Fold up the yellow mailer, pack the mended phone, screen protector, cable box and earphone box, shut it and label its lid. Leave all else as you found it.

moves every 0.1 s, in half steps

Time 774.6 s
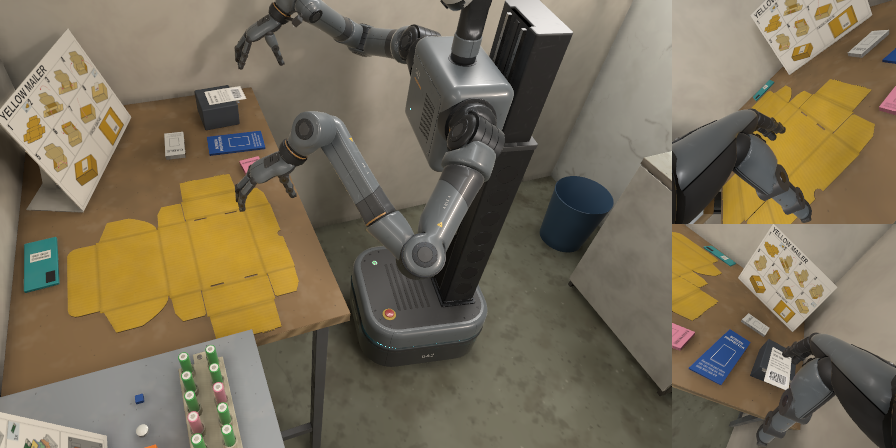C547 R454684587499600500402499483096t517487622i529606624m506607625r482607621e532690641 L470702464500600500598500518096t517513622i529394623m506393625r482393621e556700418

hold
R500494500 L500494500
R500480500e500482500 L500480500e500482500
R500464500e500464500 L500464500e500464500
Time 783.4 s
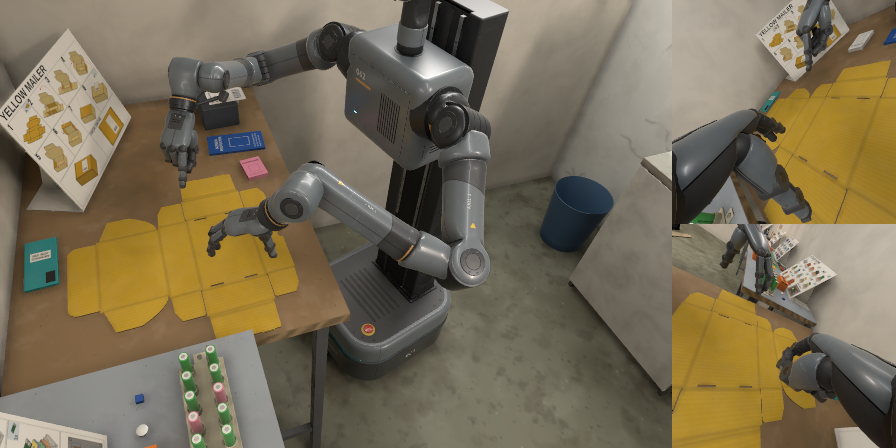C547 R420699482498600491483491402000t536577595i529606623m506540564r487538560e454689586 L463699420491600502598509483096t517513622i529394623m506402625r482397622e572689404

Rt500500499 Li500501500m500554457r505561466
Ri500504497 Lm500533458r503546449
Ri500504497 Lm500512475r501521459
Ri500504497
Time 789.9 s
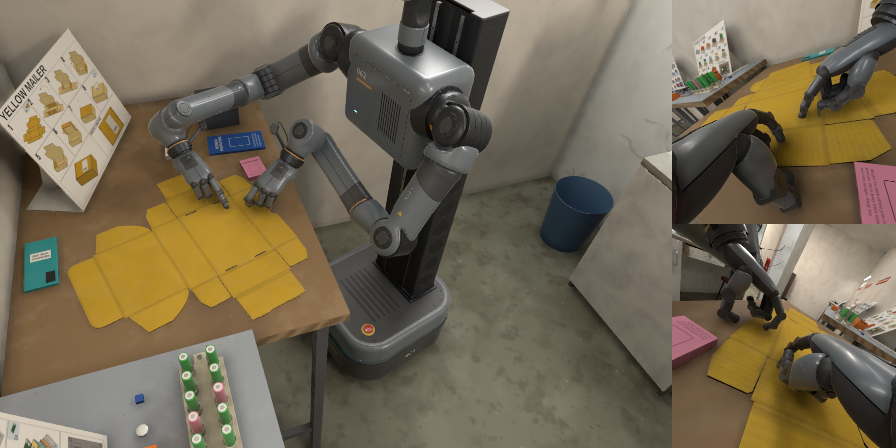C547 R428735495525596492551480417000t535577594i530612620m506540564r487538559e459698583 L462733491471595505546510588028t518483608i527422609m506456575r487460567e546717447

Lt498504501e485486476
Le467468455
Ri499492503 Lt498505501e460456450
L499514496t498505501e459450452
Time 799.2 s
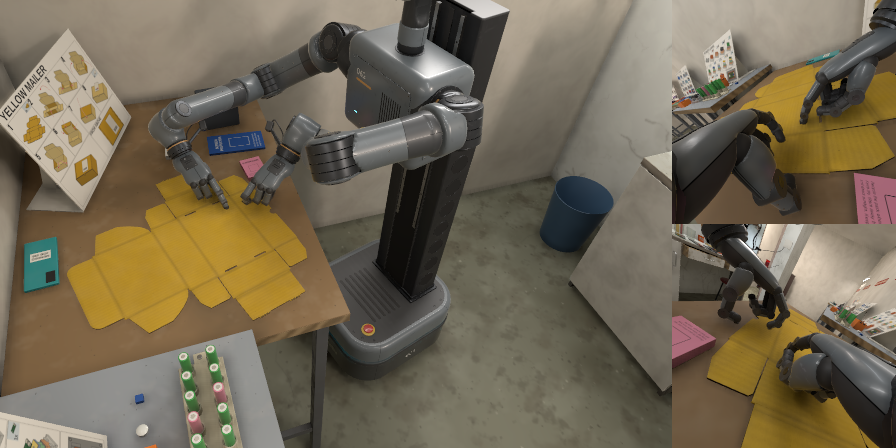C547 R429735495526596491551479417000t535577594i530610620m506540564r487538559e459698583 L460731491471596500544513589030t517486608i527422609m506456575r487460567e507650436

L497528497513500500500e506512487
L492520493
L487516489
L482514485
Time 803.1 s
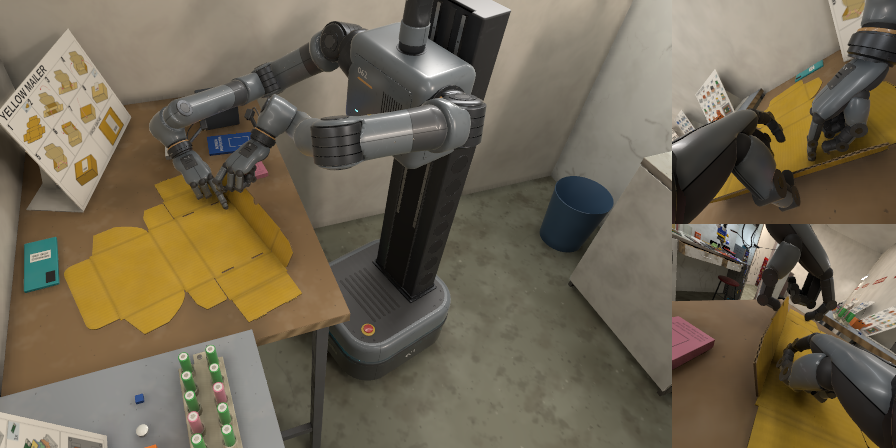C547 R428735495525596491550479416000t535577594i529610621m506540564r487538559e459697583 L447716484486598485562520576025t518481606i527422609m506456575r487460567e508640435

L479526487492514504500t503503501
Ri499487503 L501542504490516505500t502505501e494504513
L513554513487510506500t502507502
R500524506i499489503 L513564511487502506500t502509503
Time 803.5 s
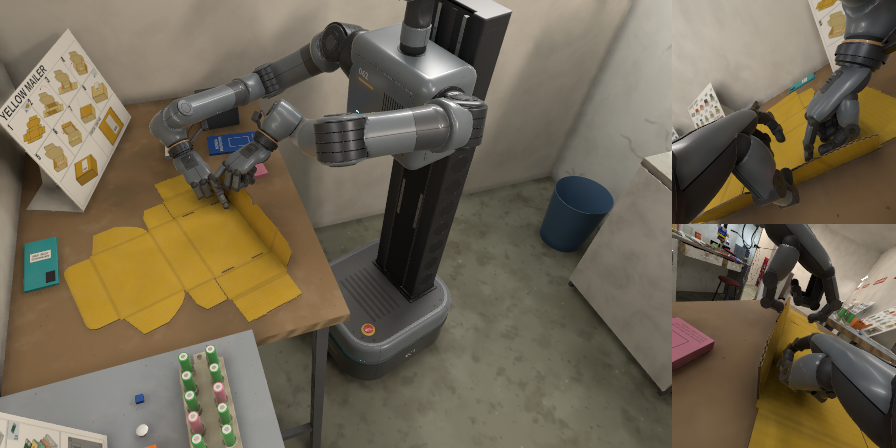C547 R429734495525596491550479416000t535577594i529608621m506540564r487538559e459698583 L447716485479596482568527568024t517479605i527422609m506456575r487460567e508639435

Ri499490503 L504572501t503510503
L489574488t504509503
R494524500i499490503 L482546483t503504500
Lt503499499
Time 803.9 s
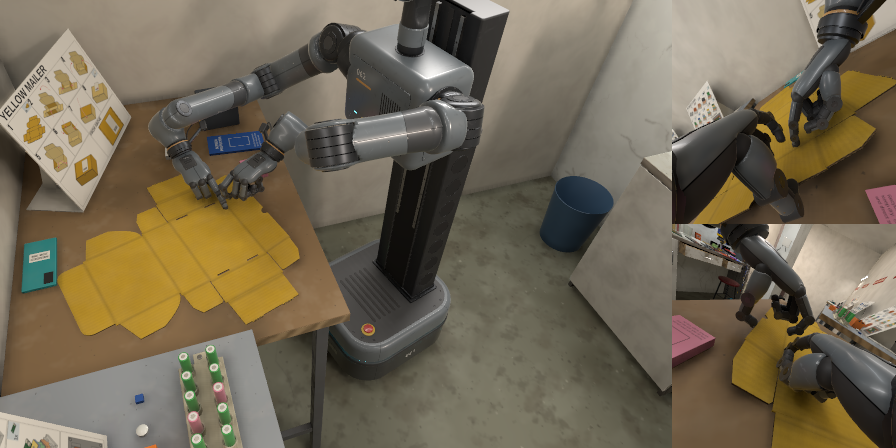C547 R428735495525596491550479416000t535577594i530611620m506540564r487538559e459698583 L449726487479596481569528567037t518492609i527422609m506456575r487460567e506645438

Ri499487504 L491504489494496504500t502496499
Lt501494498
R503520503 Lt500493498
Ri499487504 L487502489t500492498
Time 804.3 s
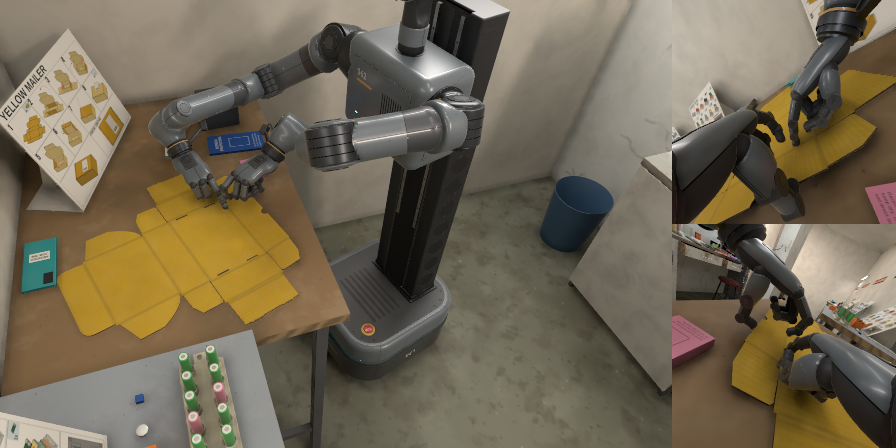C547 R428735495525596491550479416000t535577594i530611620m506540564r487538559e459698583 L450727487479595479568530567036t519492609i527422609m506456575r487460567e506645439

L484492486t500492497
L480484483t500492497
L478478478t500493497
L473476474t500494497
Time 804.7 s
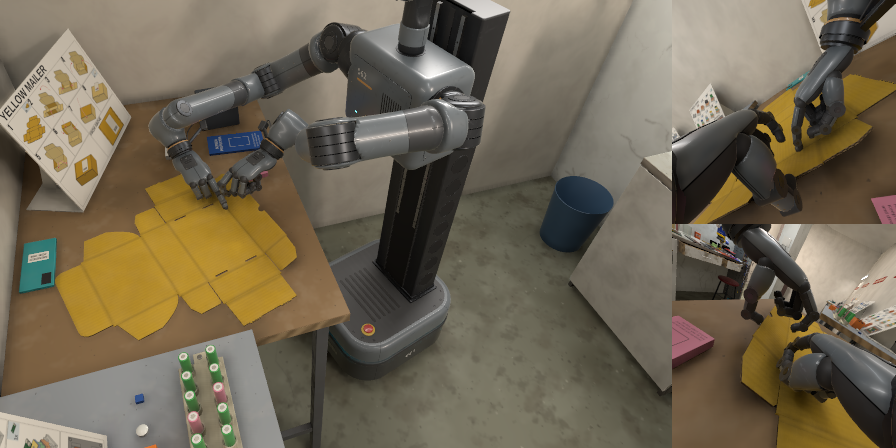C547 R428735495525596491550479416000t535577594i530611620m506540564r487538559e459698583 L449723487478595480569530566030t518486608i527422609m506456575r487460567e506643438

Ri499486504 L468478470e504482493
L465484467t500496498e504484495
L464490464e504488495
L467494468t500500499e503494497
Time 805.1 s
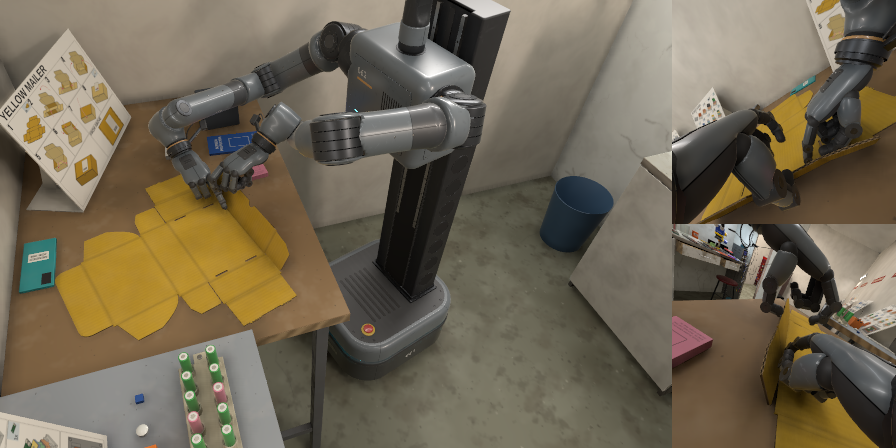C547 R428735495525596491549479415000t535578593i530611620m506540564r487538559e459697583 L444717483478595480568530567025t518481606i527422609m506456575r487460567e508639436

Rt500499501 L480492478t500502501e503492497
Rt500498502i498485504 L500488494t500503501e503490499
R510522508t500498502 L526490517t499503501e498494506
R513520511t500500501 L543494534t499503501e494498513
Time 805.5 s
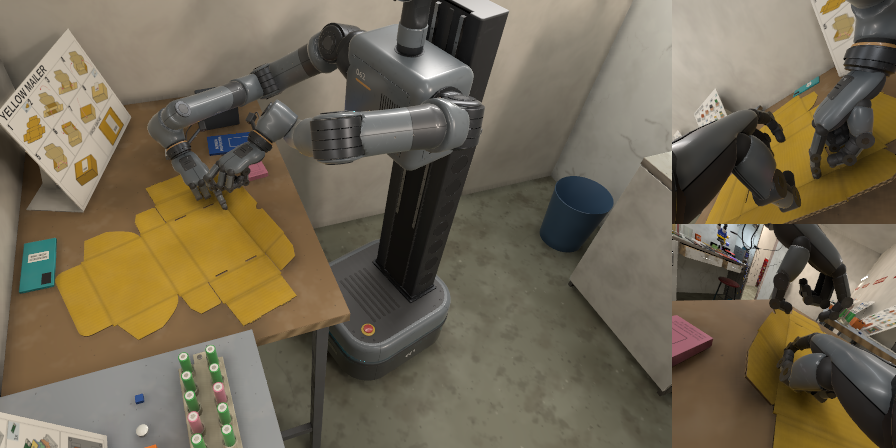C547 R428735494526596491550479416000t535577594i530610620m506540564r487538559e459698583 L443714481478595479567531567027t518483607i527422609m506456575r487460567e508637435

R518520517 L538508532
R521520520 L526522524
R521520520 L521530520t500501500
R521520520 L521528518
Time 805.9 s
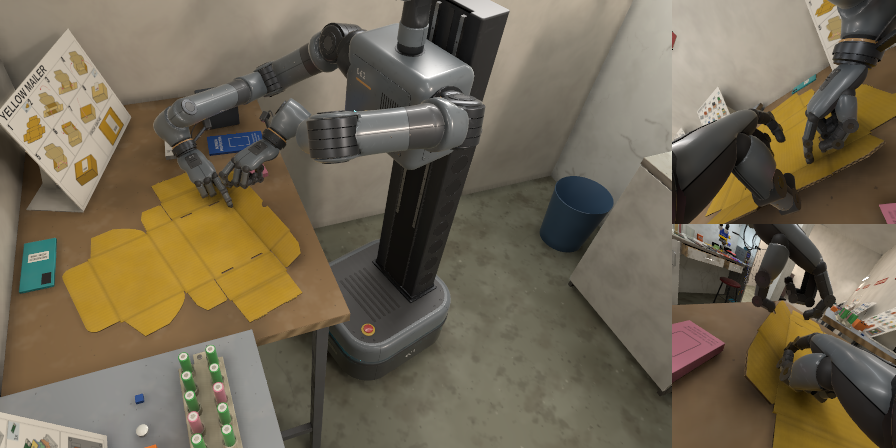C547 R431735497525596491550479416000t535577595i530611620m506540564r487538559e461698587 L451718488478595478567531567030t517485608i527422609m506456575r487460567e506640438

R518518517i498484505 L521528518501498498500
R513516513 L522528516
R506502506 L520530515
R497488501 L516532514e492514516
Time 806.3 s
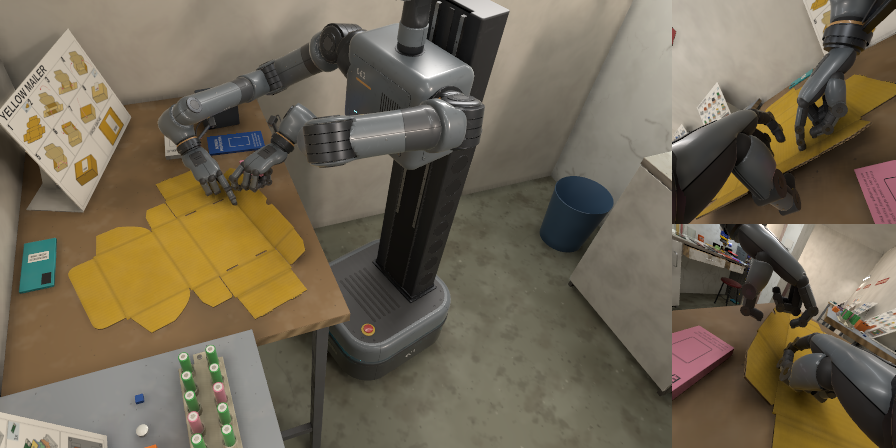C547 R434734499525596492551480416000t535577595i529608621m506540564r487538559e462698589 L456724492479595478567531568030t517485608i527422609m506456575r487460567e505644441

R478488490 L507536511500498500500
R463498483i499492502 L498534506
R471518486i500497500 L497522501
R487536494i500499500
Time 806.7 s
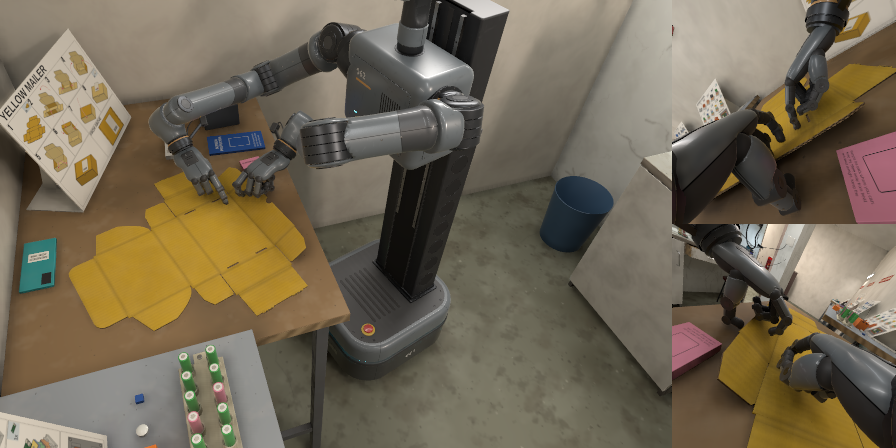C547 R429733497525597494552481417000t535577595i529601624m506540564r487538559e459697584 L457730493479595478566531568030t517485608i527422609m506456575r487460567e503648444

R496536499i500498500
Ri499495501
Ri500496501
R503526492 L497504495
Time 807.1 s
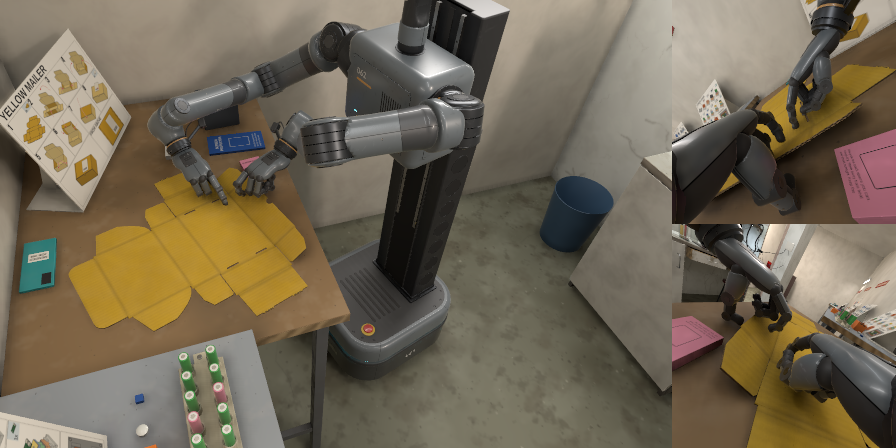C547 R428735497526596491552478418000t535577595i529607621m506540564r487538559e459697584 L457730494479595478566531568030t517485608i527422609m506456575r487460567e503648444

hold
R503522497i499493503
hold
R502522501i499493503 L489500494
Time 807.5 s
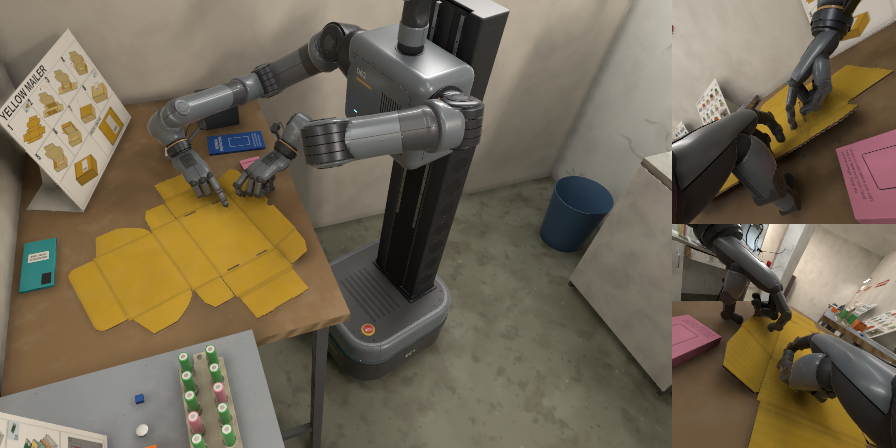C547 R428735496526596491552478417000t535577595i529610620m506540564r487538559e459698584 L457730494479595478566531568030t517485608i527422609m506456575r487460567e503648444

Ri499494503 L469496479500498500500
L456492468
L465486473500498500500e504482489
Ri499493503 L480482485
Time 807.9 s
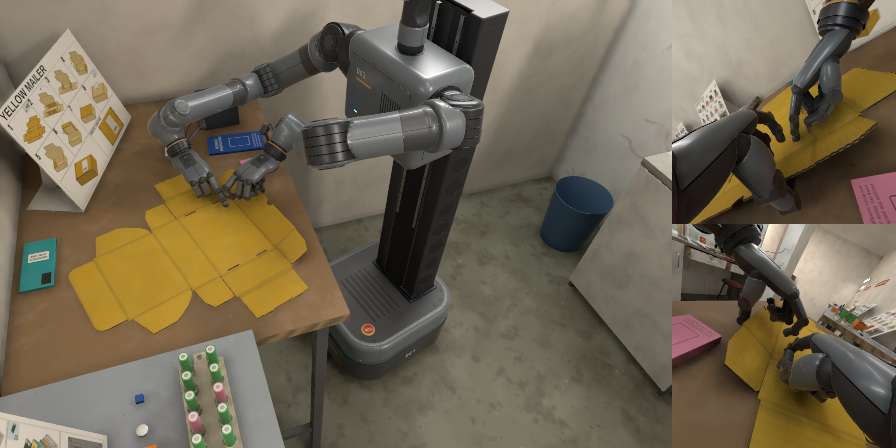C547 R428735497526596491552478417000t535577595i530611621m506540564r487538559e459697584 L450728489479595477565531569030t517485608i527422609m506456575r487460567e504646442

Ri499492503 L485478489503500499500
L484476486
L480476483503500497500
Ri499492502 L479480482503500497500
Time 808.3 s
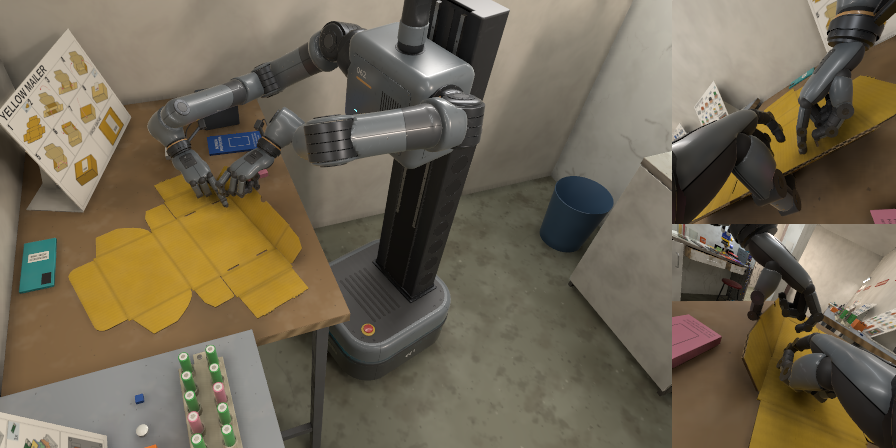C547 R428735497526596491552478417000t535577595i530611621m506540564r487538559e459697584 L447723487480596479566529570030t517486608i527422609m506456575r487460567e505643440

L477482482505500497500t501499500
Ri499493502 L477486482506500496500
Ri499492503 L479490482
L487496489503500497500t501498499
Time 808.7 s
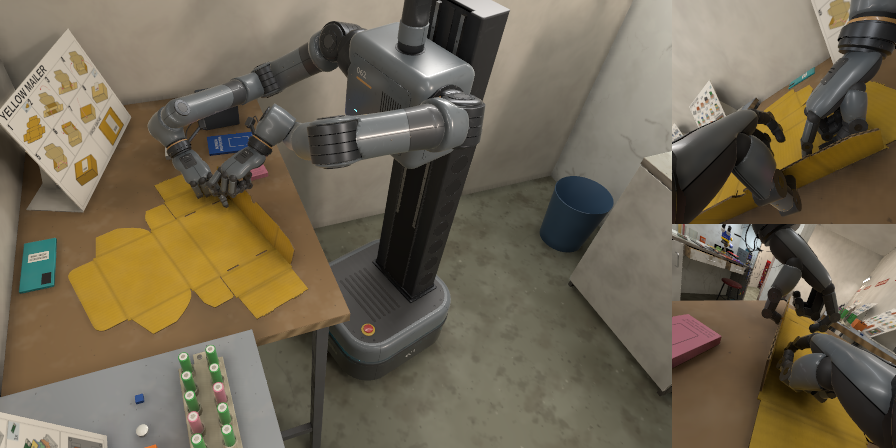C547 R428735496526596491552479417000t535577595i530611620m506540564r487538559e459697584 L444720484482597481567526570031t517487609i527422609m506456575r487460567e507641437

Ri499491503 L502502501502498501500t501498498
L515510511499498504500e495500513
Ri499490504 L520520515494500504500t501498498
L520526515494500504500
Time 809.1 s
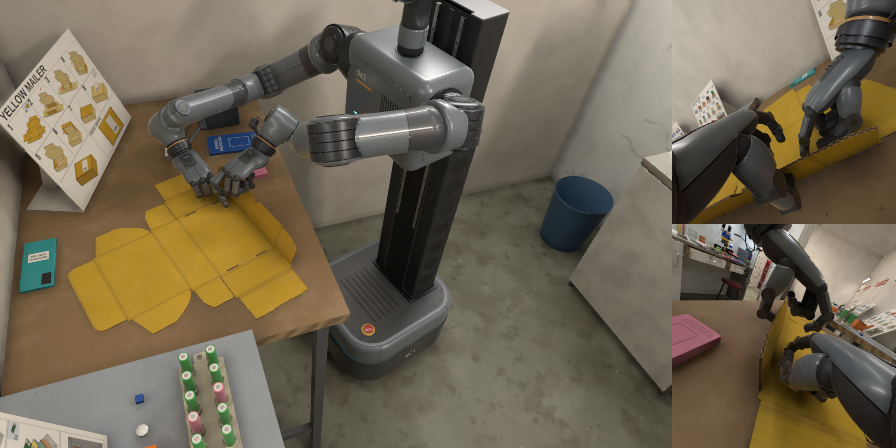C547 R428735496526596491551478417000t535577595i530612620m506540564r487538559e459699584 L446722486481596480566528570029t518485608i527422609m506456575r487460567e506642439

L515530511495500503500
Ri499489504 L510528508497500501500
L504516501t500501500
R503520499
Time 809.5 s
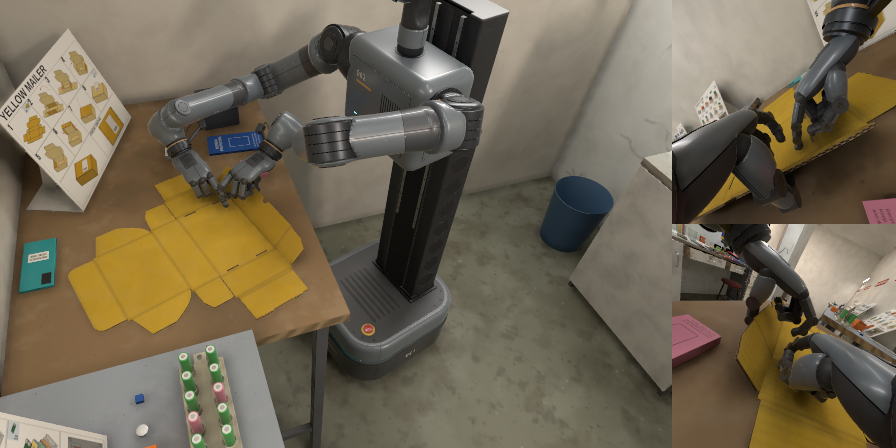C547 R428735496526596491552479417000t535577595i530611620m506540564r487538559e459698584 L448727487479595478565531569028t518484607i527422609m506456575r487460567e505645441

L499504497500500500500t499502500
hold
Ri499489503 L498502499
hold
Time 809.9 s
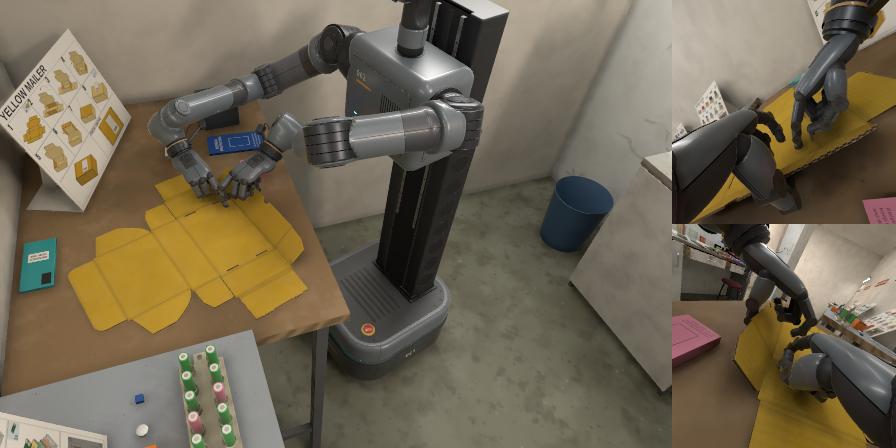C547 R428735496526596491552479417000t535577595i530611620m506540564r487538559e459698584 L448727487478595477565531569030t517485608i527422609m506456575r487460567e505645441

R497510495
R480474485511504512500i499488504
R455448470511508518500
R428452450509508518500i500497501
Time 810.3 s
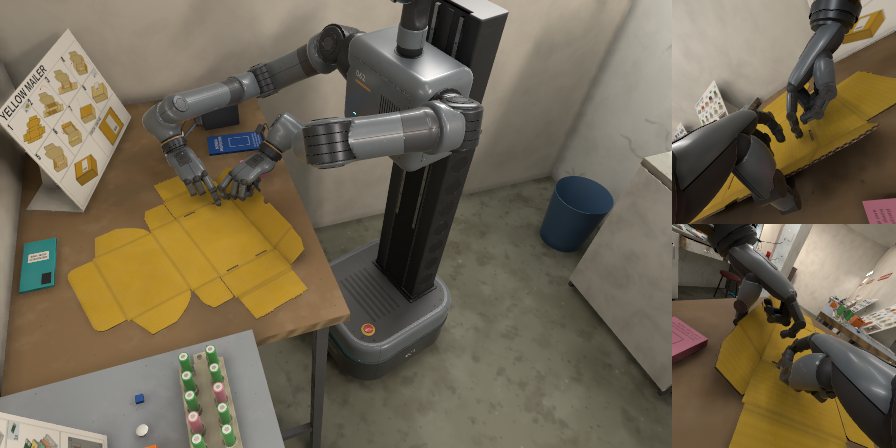C547 R423730493520598494551485415000t535577595i529600624m506540564r487538559e456696581 L448727487479595478565531569030t517485608i527422609m506456575r487460567e505645441

R413474439508508515500i501508498
R406484434505508516500i501510497
R405490436503508516500
R411502440503508516500
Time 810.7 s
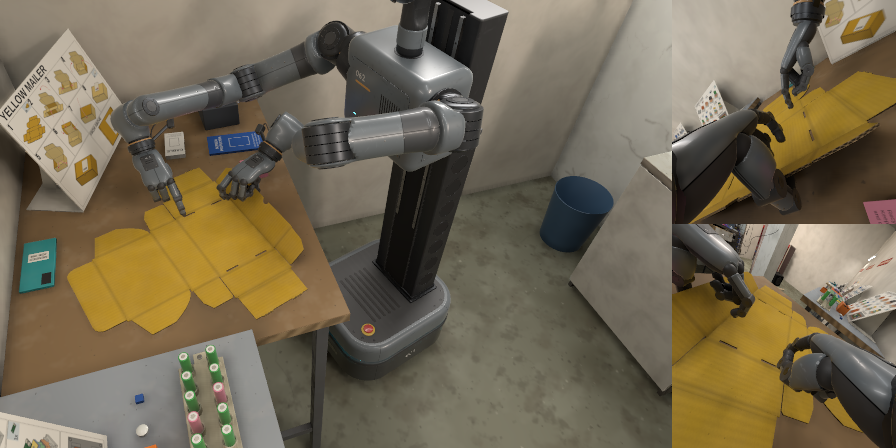C547 R403725480510600498547494412000t535577595i529609621m506540564r487538559e447688562 L448727487479595478565531569030t517485608i527422609m506456575r487460567e505645441

R427518448503508516500
R460538468504506514500
R489546490501504511500 L499488497
R500530500500502506500 L489452488501500498500
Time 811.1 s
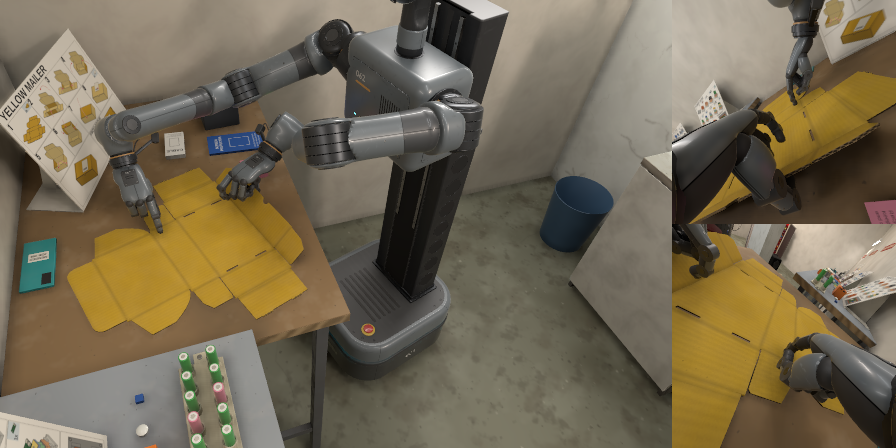C547 R392731473501600500543499410000t535577595i530611620m506540564r487538559e445685551 L448726487479595478565531569030t517485608i527422609m506456575r487460567e505645441

L480426478503502497500
L475430475506502496500e520456471
Ri500496502 L474444476506500494500e518462477
L473450480507500492500
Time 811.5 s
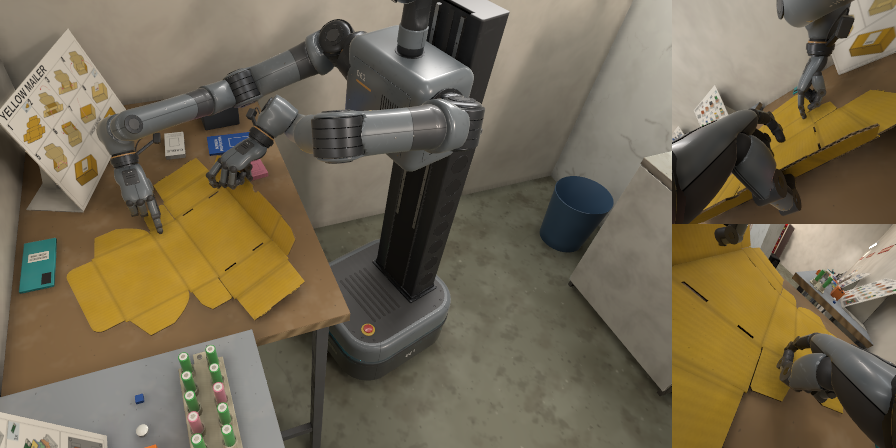C547 R392731473500600498543498410000t535577595i530613620m506540564r487538559e445685551 L444712483482596481567527569030t517486608i527422609m506456575r487460567e509636435

Ri499495502 L471452480506500494500
L468456476508500494500
L465460471508500494500t501500500
Ri499494502 L463462471506500494500
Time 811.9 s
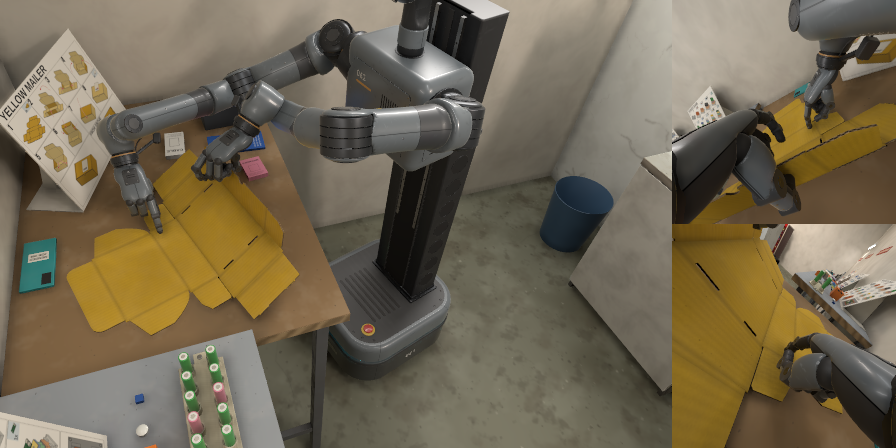C547 R392731473501600498543498410000t535577595i530612620m506540564r487538559e445685551 L439703479486598486568520571030t517486608i527422609m506456575r487460567e512632431

Ri499494502 L458462467507498492500
Ri499493502 L445458458510498491500t500499500e509486492
L436460451512500489500e505488497
Ri499493503 L437470449512500489500e500500500
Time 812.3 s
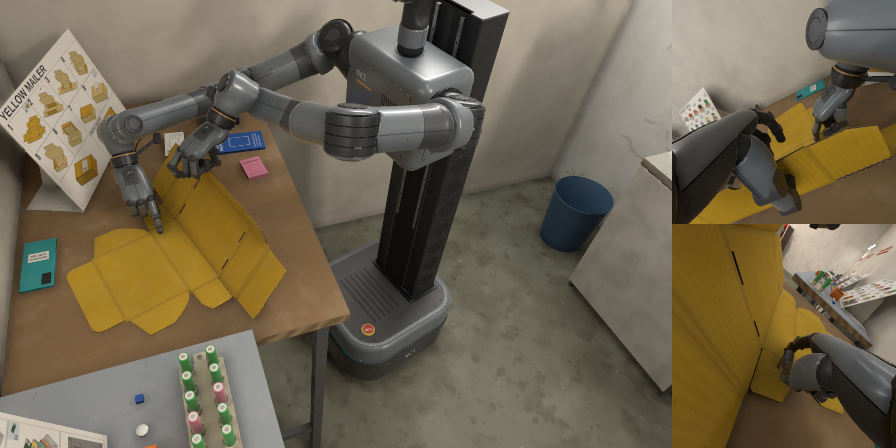C547 R393731473501600498543498410000t535577595i530611620m506540564r487538559e445685551 L429694471492599491568512572031t517486608i527422609m506456575r487460567e514630429

Ri499493503 L445480456511500491500e497504503
R499516502 L460490468509500492500
L482498485506500496500t500502505i500496506
Ri499492503 L522510516t500509512i500490513
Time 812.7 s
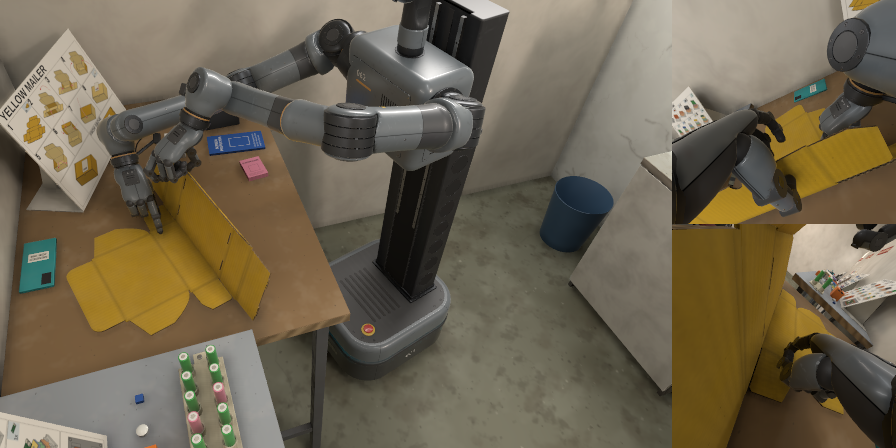C547 R393731473501600498543498410000t535577595i530611620m506540564r487538559e445685551 L420690464500600500569500572032t517487610i527421611m506456575r487460567e513631430

L555520544500502500500t501515514i501489514
L569530559500508500500t502517509i501486508
Ri499492503 L570542562500514500500t503514502i501488503e508500488
Ri499492503 L565554558500518500500t503509498i501490500e505506491
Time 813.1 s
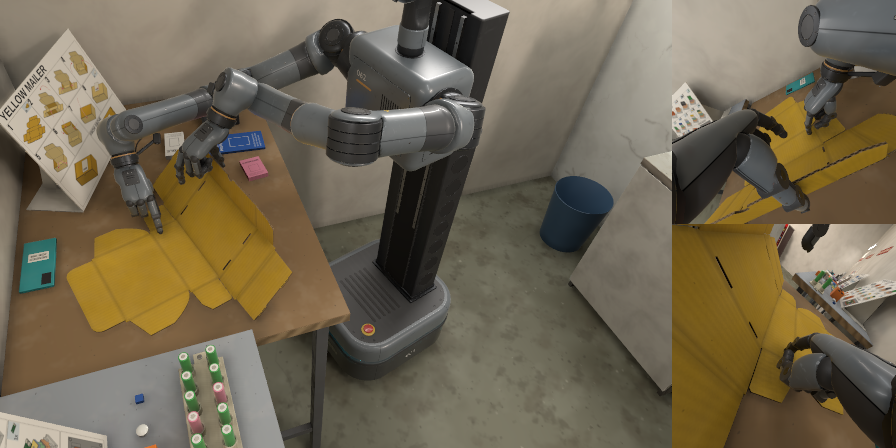C547 R393731472501600498543498410000t535577595i530611620m506540564r487538559e445685551 L431694474500600500572500569059t518506624i528405625m506456575r487460567e515631427

R500508506504502501500 L555558550499518497500t501505498i501492499e499514496
R506482515500504500500i499491503 L542548539497516495500t498503499e496512501
R506458525494508500500i499492502 L532540530496514492500
R502450530484512497500i500500499 L529540527494512494500
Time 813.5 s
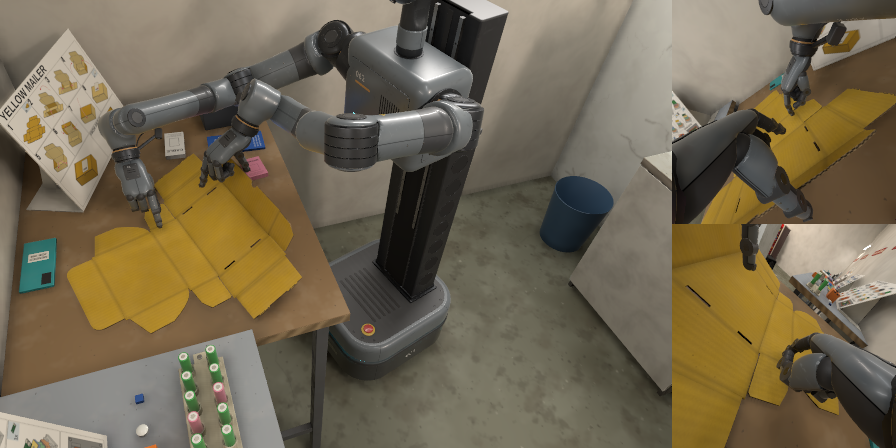C547 R393727475501600495540495408000t535577595i529603623m506540564r487538559e446687557 L443706484502600498581500558071t518513622i529396624m506456575r487460567e514633427

R494460536479516495500i501506498 L526548522494512494500
R477480537477516494500i501507498 L522552516496512494500
R462498538477516494500 L518556510496512494500
R456508536477516494500 L515556507494512494500e490514509
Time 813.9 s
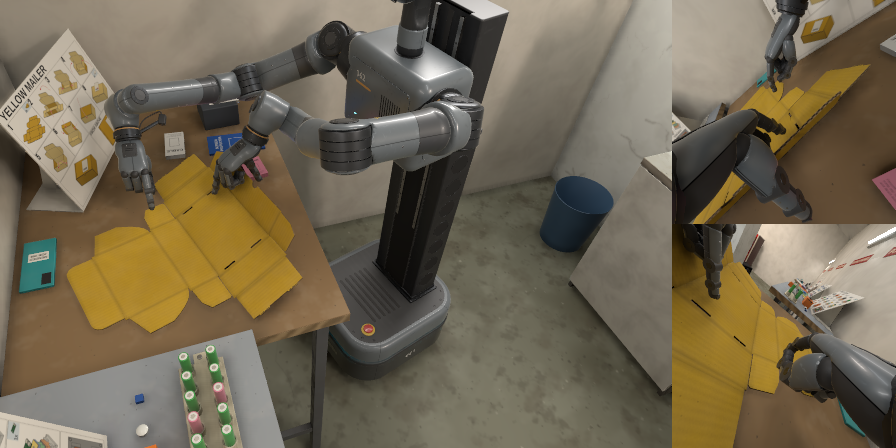C547 R390721482503598480530480407000t535577595i529609621m506540564r487538559e448690567 L448715488505600493586499552071t518513622i529396624m506456575r487460567e512638429

R454514535477518494500 L513554505494512494500
R454518531477518494500 L515552505493512496500
R455524521477520494500 L515546505495510496500
R458534500478522497500 L513534505497506497500
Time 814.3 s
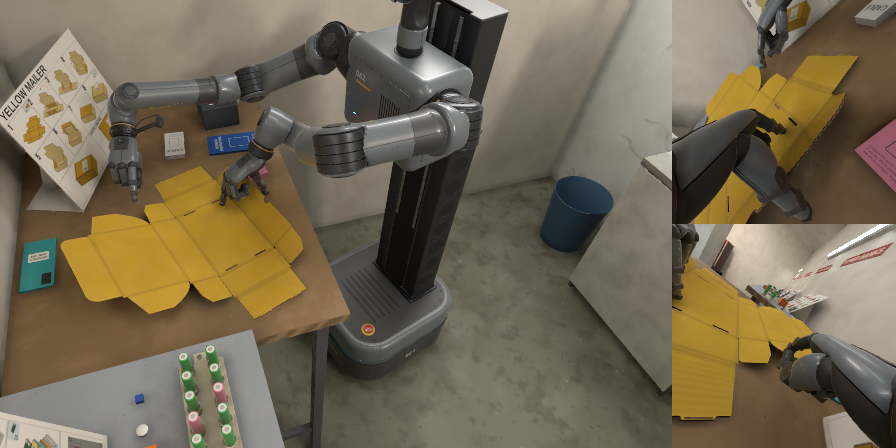C547 R379725488503592460514460409000t535577595i529610621m506540564r487538559e450692568 L451728489509599487590498543071t517513622i529396624m506456575r487460567e510642431

R463542483480524497500 L512522502499504497500
R472544471481528500500 L514526503499504496500
R478540471483526501500 L511528504500504494500
R487526483491516501500 L509526503501504492500i500504501
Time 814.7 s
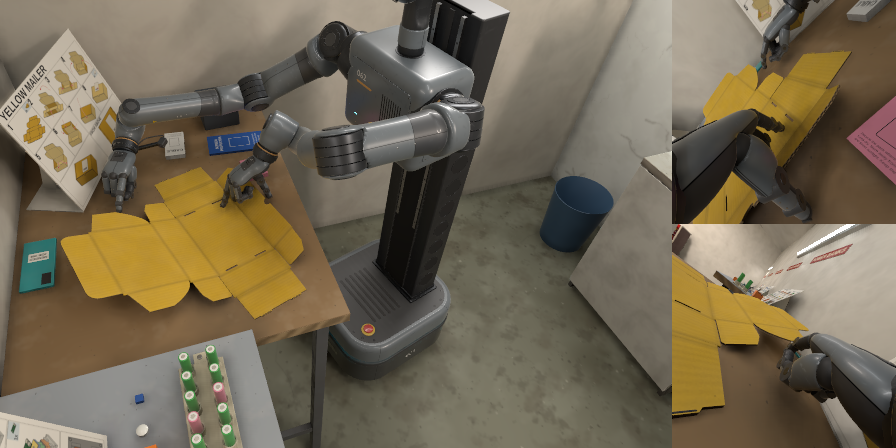C547 R373732484497586449499449414000t535577595i529610621m506540564r487538559e452697563 L453730489507599485591500541073t517513622i529391622m506456575r487460567e509643432

R492510493497506501500 Li499506502
R496504499 Li499508503
R497504503e499498508 Li499509503
Re497496508 Li499509503
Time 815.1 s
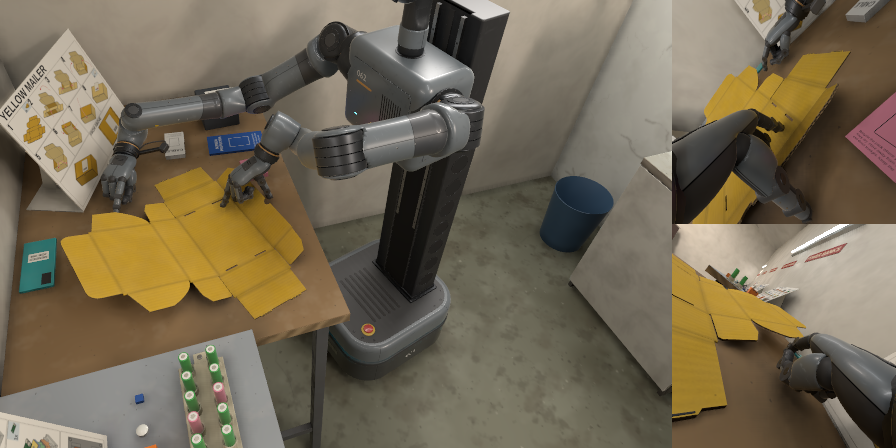C547 R372734482494584447495446416000t535577595i529610621m506540564r487538559e453697564 L453730489505599484591502541074t517513622i529390622m506456575r487460567e509643432

Li499510503
Li499510503
R499502497 Li499511503
hold
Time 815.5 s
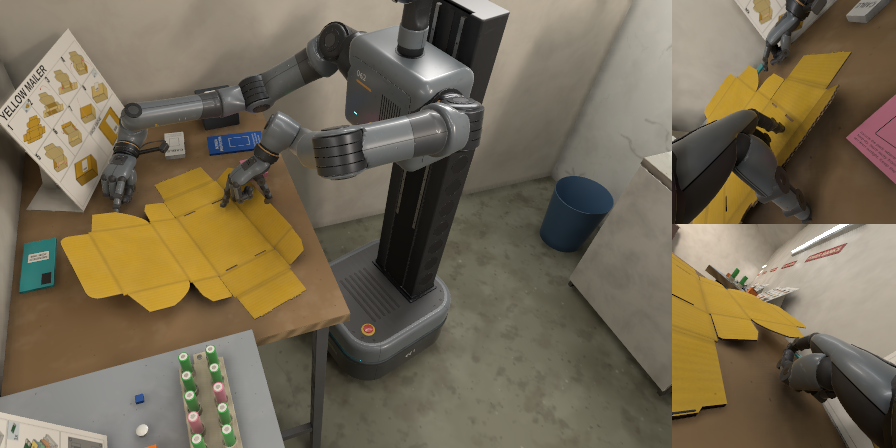C547 R372734482494584447495446416000t535577595i529610621m506540564r487538559e453697564 L452730489505599484591502541073t517513622i529392623m506456575r487460567e509643432

Li499512503
hold
Li499512503
Li499512503
L509524503i499513503
hold
Li499513503
Li499513503
Li499513503
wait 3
Li499512503
Li499512503
hold
Li499511503
Li499511503
Li499511503
hold
hold
Li499510502
hold
hold
Li499509502
hold
Li499509502
Li499509502
Li499509502
hold
Li499508502
hold
R499502496498500499500 Li499508502
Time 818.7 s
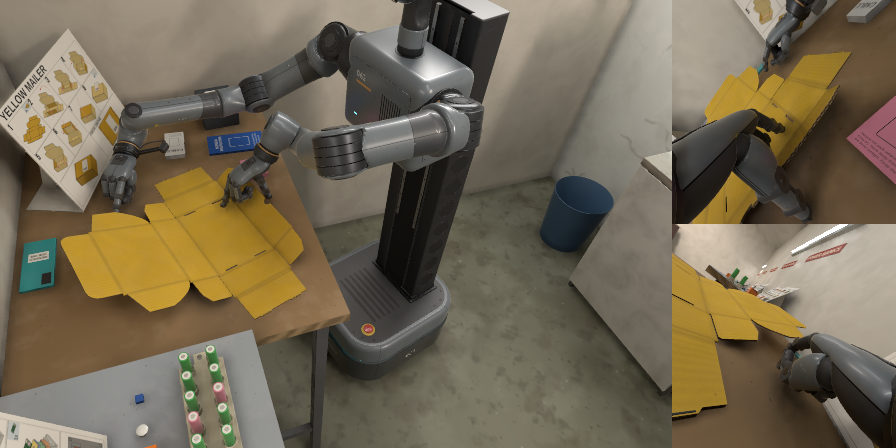C547 R372734482494584447495446416000t535577595i529610621m506540564r487538559e453697564 L452730489505599484591502541072t517513622i529393623m506456575r487460567e509643432

R509506480491504497500 Li499508502
R521510463484506492500 Li499508502
R528512455482506492500 Li499508502
R524506455481504494500 Li499508502
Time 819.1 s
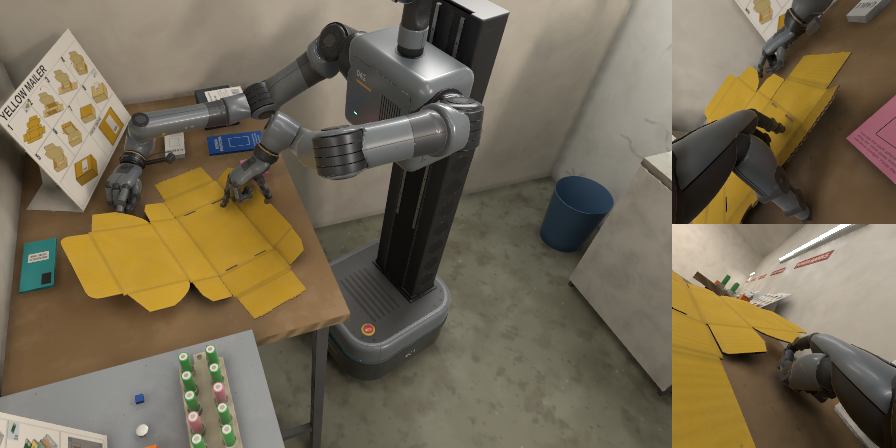C547 R377735474495578438490437423000t535577595i529609621m506540564r487538559e456702563 L452730489505599484591502541073t517513622i529393623m506456575r487460567e509643432

R518494466480498495500 Li499508502
R510476478482490496500 Li499508502
R510456491484484499500 Li499508502
R513440500487480500500i500502499 Li499508502
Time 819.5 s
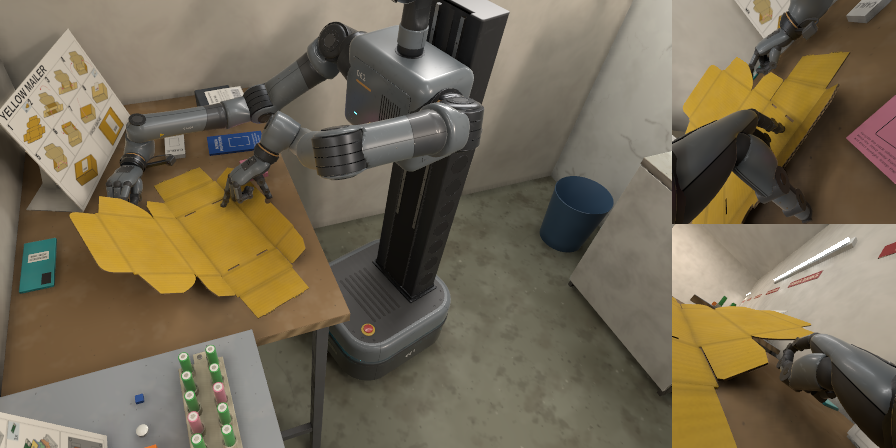C547 R380728470502569428494428431000t535577595i529609621m506540564r487538559e456702559 L453730489505599484591502541072t517513622i529393623m506456575r487460567e509643432

R517430512496474501500 Li499508502
R521426520501468503500
R527430526511462506500 Li499507502
R531436532518458508500i500502499
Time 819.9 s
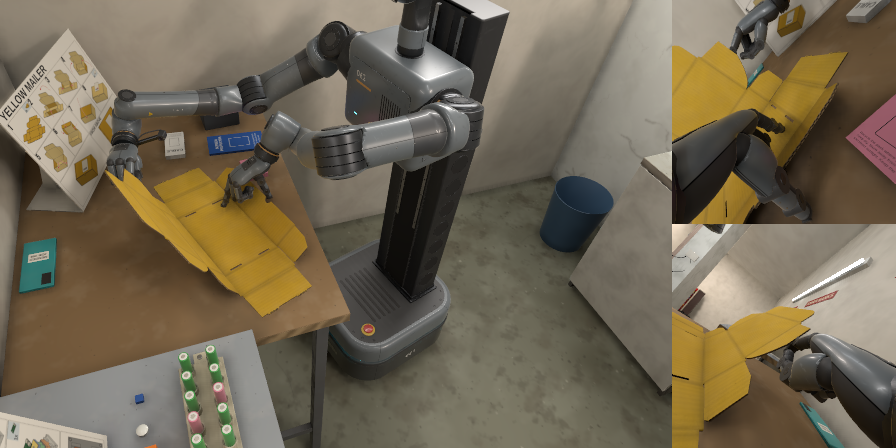C547 R387713475517572433514431429000t535577595i529610621m506540564r487538559e452696560 L453730489505599484591502541072t517513622i529393623m506456575r487460567e509643432

R536444536523458512500
R543454536527460513500e475458517
R549474531529466514500e487472527 Li499507502
R554492522528474516500i500501500 Li499507502
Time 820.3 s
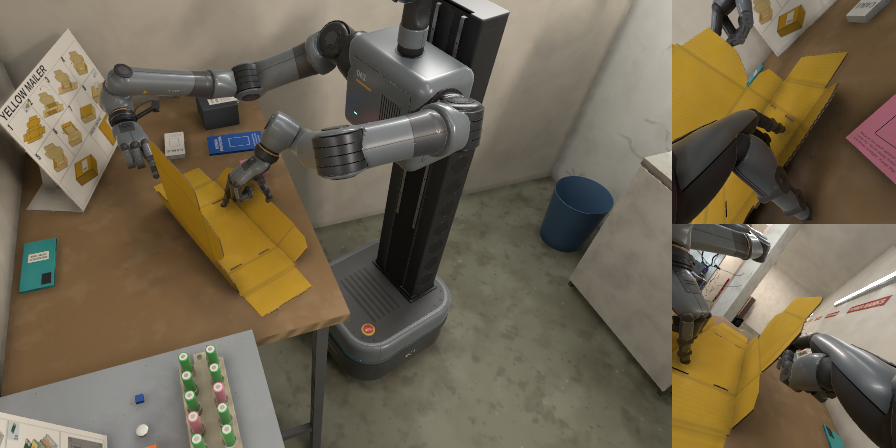C547 R395705482524584452538446425000t535577595i530611620m506540564r487538559e447688565 L453730489505599484591502541072t517513622i529393623m506456575r487460567e509643432

R551512507525478515500t500500499i500499501 Li499507502
R540522495521482513500
R532532488518484510500
R528536486513484506500
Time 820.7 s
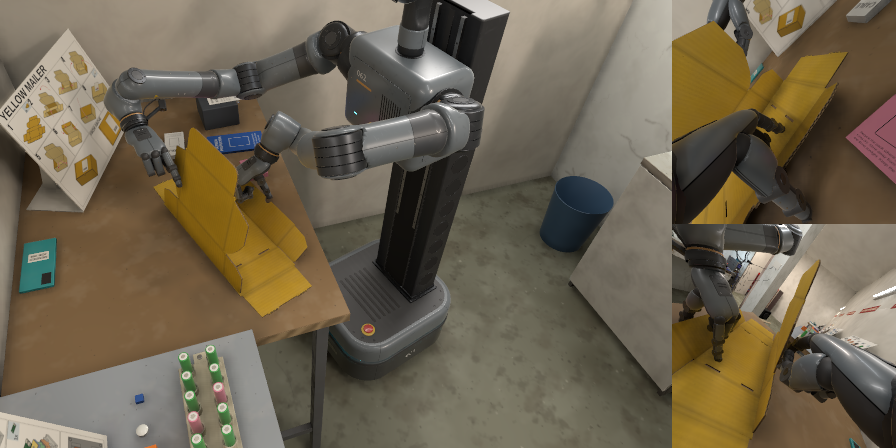C547 R405709483520593470553464424000t535577594i530611621m506540564r487538559e448689567 L453730489505599484591502541072t517513622i529393623m506456575r487460567e509643432

R520542490511484499500t501500500
R515546494510484495500 Li499506501
R507548498511486493500
R501550498513488492500i500499500
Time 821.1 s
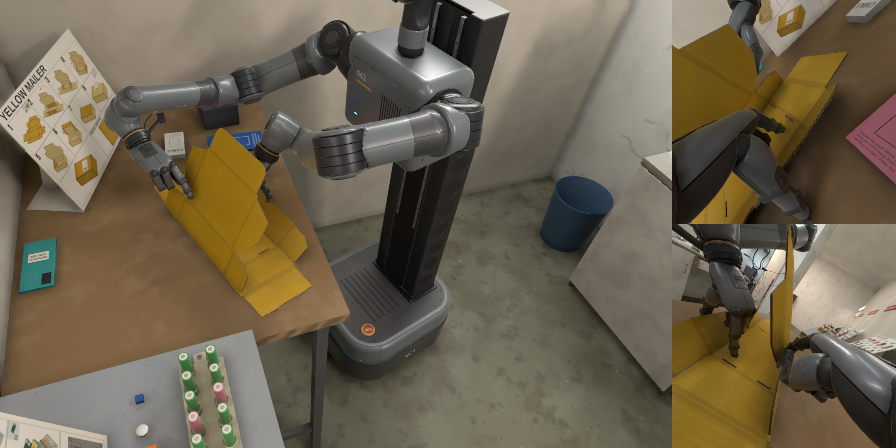C547 R409719482527594481562468428000t536577594i530612620m506540564r487538559e447689561 L453730489505599484591502541072t517513622i529393623m506456575r487460567e509643432

R496546499513490494500
R498540499510492495500t499500500
R501532503508494496500i500496501
R503524503506496496500
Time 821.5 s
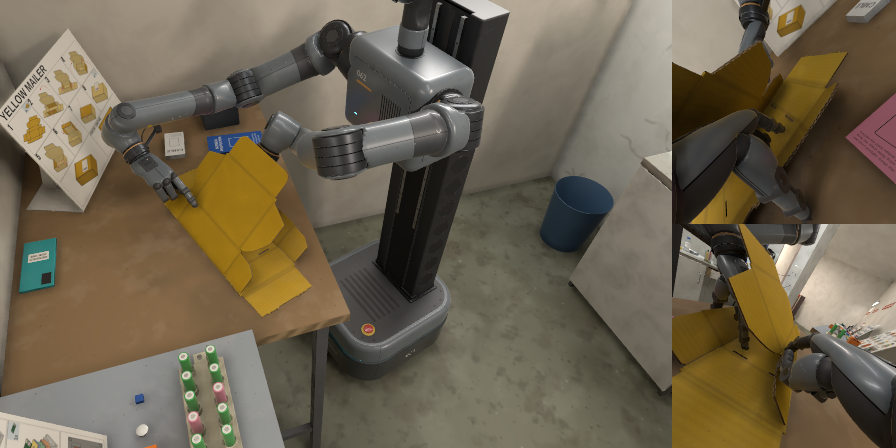C547 R410726482532594489564470429000t535577594i530613619m506540564r487538559e446688554 L453730489505599484591502541073t517513622i529393623m506456575r487460567e509643432

R503518505503500497500
R503518505503502499500
R496508499502504501500
R489498494503506505500t501499502i499495502
